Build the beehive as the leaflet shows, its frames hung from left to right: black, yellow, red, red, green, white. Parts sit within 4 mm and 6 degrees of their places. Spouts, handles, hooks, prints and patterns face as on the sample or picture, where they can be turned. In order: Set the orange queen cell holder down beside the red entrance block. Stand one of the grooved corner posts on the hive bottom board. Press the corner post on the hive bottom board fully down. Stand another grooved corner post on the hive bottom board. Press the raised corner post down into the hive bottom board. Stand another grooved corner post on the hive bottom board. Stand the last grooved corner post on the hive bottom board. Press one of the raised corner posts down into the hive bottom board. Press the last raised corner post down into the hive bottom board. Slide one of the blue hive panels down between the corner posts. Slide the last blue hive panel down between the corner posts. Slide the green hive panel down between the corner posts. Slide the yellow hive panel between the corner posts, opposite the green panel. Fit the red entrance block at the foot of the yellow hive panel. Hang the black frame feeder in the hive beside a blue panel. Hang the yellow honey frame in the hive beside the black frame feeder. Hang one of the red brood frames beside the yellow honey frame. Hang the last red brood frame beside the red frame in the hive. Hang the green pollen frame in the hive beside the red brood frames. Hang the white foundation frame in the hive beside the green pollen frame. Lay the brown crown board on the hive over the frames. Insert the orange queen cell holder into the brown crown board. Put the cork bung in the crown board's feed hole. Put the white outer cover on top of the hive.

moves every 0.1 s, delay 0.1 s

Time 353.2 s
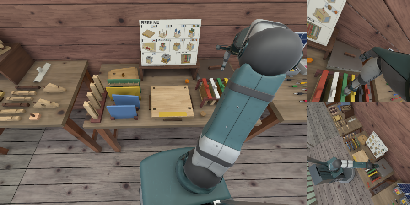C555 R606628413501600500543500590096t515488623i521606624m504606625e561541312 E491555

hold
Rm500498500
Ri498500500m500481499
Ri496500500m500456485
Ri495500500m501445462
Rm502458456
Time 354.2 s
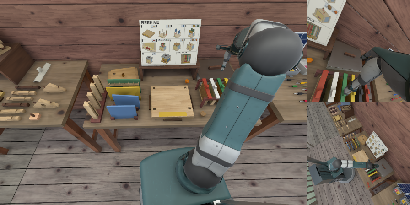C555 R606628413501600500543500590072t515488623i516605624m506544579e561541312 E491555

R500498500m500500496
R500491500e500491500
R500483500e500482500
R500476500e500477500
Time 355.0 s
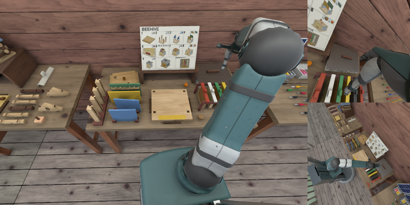C555 R606626413501600500543500590072t515488623i516605624m506544574e561542312 E491555

R500479500e500478500
R500480499e500479500
R500485500e501480501
R500492500e501487502
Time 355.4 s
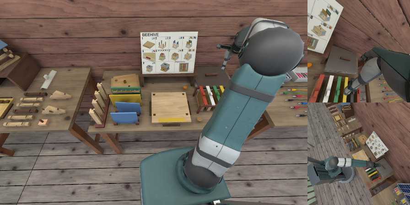C555 R606626413501600500543500590072t515488623i516605624m506544574e561542312 E491555

hold
hold
hold
hold
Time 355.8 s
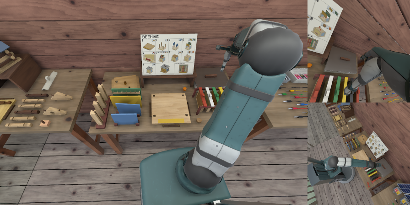C555 R606628413501600500543500590072t515488623i516605624m506544574e561541312 E491555

B499500501
B492500509
B478500526
R499499498 B462498545
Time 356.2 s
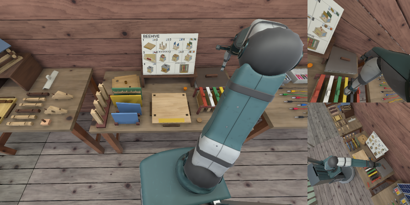C555 R606628413501600499543500590072t515488623i516605624m506544574e562541312 E491555

B451497558
R499498498 B448497561
B452498555
B462498544
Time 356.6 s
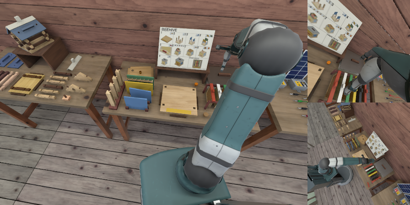C554 R606628413501600500543500590072t515488623i516605624m506544574e562541315 E491555

B478499526
R500501502
R501502503
hold
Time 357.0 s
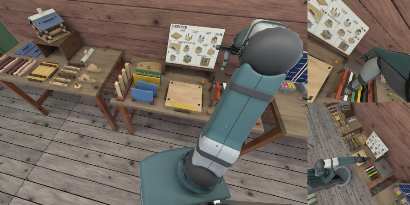C555 R606628413501600500543500590072t515488623i516605624m506544574e561541312 E491555

hold
hold
hold
hold
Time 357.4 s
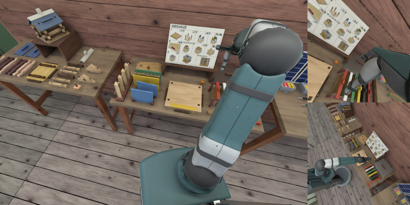C555 R606628413501600500543500590072t515488623i516605624m506544574e561541312 E491555

hold
hold
hold
R498509501500496497500t500505501i499495501
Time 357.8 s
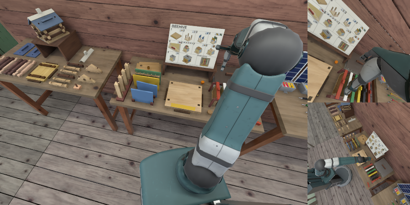C555 R606628413501600500543500590072t515488623i516605624m506544574e561541312 E491555

R496519501500492494500t500512501i499489501
R494528502500489492500t500513501i500487501
R494532503500488491500t500513500i500487500
R493535504501487490500t500512500i500487500
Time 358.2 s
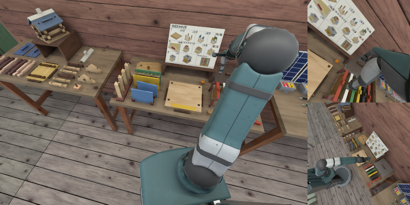C555 R605636414509600500532497595053t515500624i515593625m506544574e562542314 E491555

R493536506501486489500t500513500i500487500
R494536508501486488500t500503500i500498500
R495537509500486488500t500510500i501492500m500500499
R495538511500486488500t500503500i500495500m500499500
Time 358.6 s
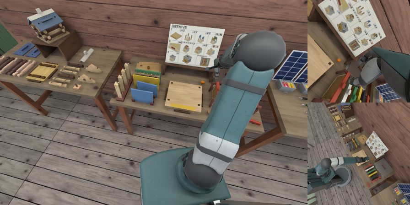C555 R603651417525597505511492599037t515511624i515582625m506544574e563547320 E491555

R496538514500487488500i500495500
R497538517501487488500t500501500i500498500m500500501
R499538521501487487500t501513498i501487498m500500498
R500538525501487487500t500502500i499500500m500501500
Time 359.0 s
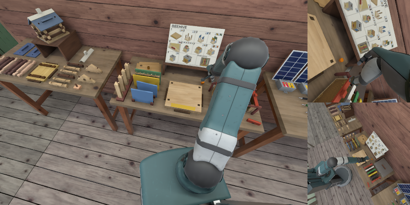C555 R602667423540591511491492599029t515516624i515576625m506543574e565556330 E491555

R502538529501487487500i500503500
R503538533501488486500m500500501
R504538535501488486500i500503500
R505537536501489487500
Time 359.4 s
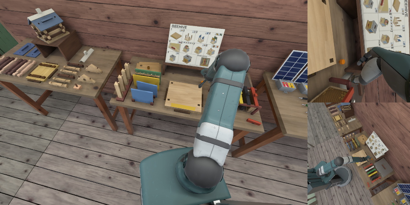C555 R604683436554581520471495596027t515518624i516576625m506544574e567571341 E491555

R504534534501490488500
R503527526501492490500
R502519516501495494500
R500510507501498497500
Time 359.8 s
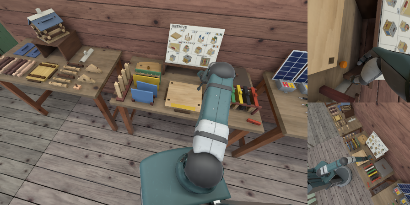C555 R606695448564572528459500591028t515517624i515576625m506543574e568591349 E491555

R499503502
hold
hold
R500500500
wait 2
R500508504
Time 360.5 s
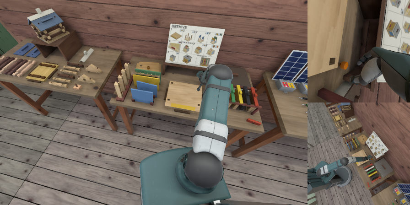C555 R606697449564571530458500591028t515517624i515576625m506543574e568594350 E491555

R501516508
R501522509
R501523507
R500521504
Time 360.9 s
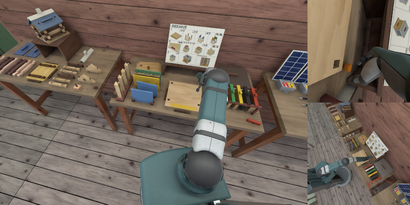C555 R607704452564571530458500591028t515517624i515576625m506543574e568601351 E491555

R500517502
R499510501
hold
hold
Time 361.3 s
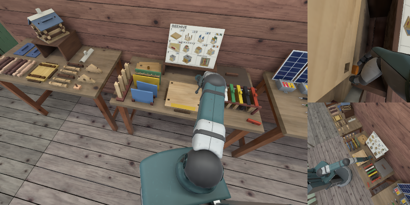C555 R607710453564571530458500591028t515517624i515576625m506543574e568609352 E491555

hold
R500499499500500500500t500513500i500489500
R499499499
Rt500513500i500489500
Rt500507500i500491500
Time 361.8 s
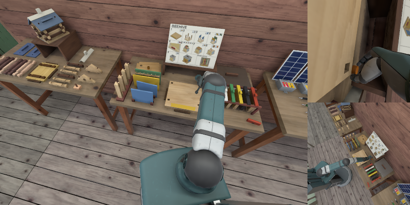C555 R607709453564571530458500591015t515526625i515569625m506543574e568608352 E491555

Rt501506498i501493498m500500499
Rt502515495i503484495m500500497
Rt502522492i504479492
Rt502522492m500500497
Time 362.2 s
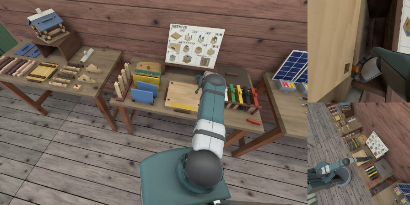C555 R607709453564571530458500591011t515528625i516566625m506543573e568608352 E491555

Rt502524492i503477492m500500497
Rt502523492m500500497
R500498500m500500497
R500490499
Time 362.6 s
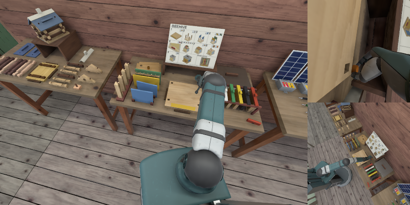C555 R607709453564571530458500591010t515529624i516565625m506544569e568608352 E491555

R500479498m500500497
R500466493
R500457487m500500497
R504452481500501500500
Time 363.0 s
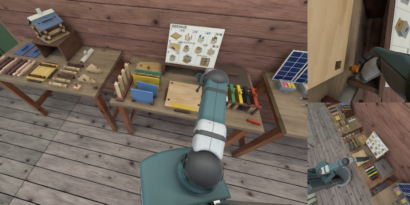C555 R606702452564571530458500591010t515529624i516565625m506544566e568600351 E491555

R511454476500503500500
R522461470499505500500t503523492m500501499
R530470466499506500500
R536478463500508500500
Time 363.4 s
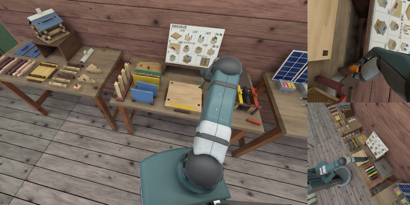C555 R611683442565570528461500592010t515529624i516565625m506544564e569580345 E491555

R539484462500508500500
R541487461499509500500
R541489462499509500500
R541490463500509500500
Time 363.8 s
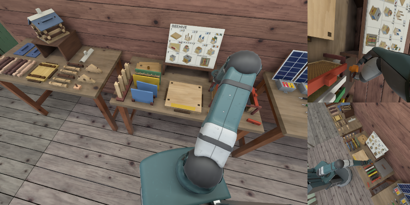C555 R626675427568571520472500596011t516529624i516565625m506545563e574570337 E491555

R539490464500509500500
R531492471500507500500
R522494480499505500500
R512498489
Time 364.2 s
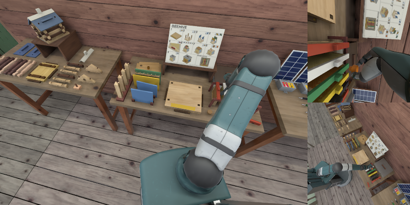C555 R640671413570571512483499599011t516529624i516565625m506545563e580565330 E491555

R505499496
hold
hold
B499500500
